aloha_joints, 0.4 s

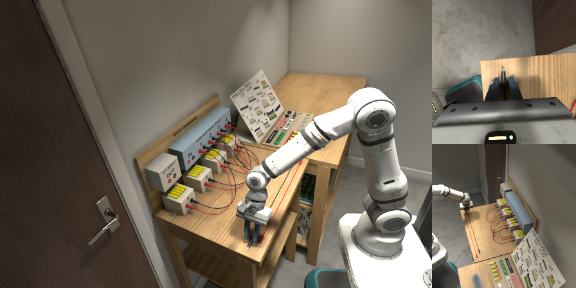R joints -3 13 120 28 41 -84, 510 93 29, 14 31 -94, 92 -39 1, 21. Torso joints 361. Base. Camera 454 681 821, 18 -81 -55, -98 -14 -12
[-0.056, 0.219, 2.102, 0.482, 0.718, -1.470, 0.19, 0.361, 0.000, 0.000, 0.000]

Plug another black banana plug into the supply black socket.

[-0.067, 0.248, 2.112, 0.503, 0.680, -1.489, 0.19, 0.361, 0.000, 0.000, 0.000]
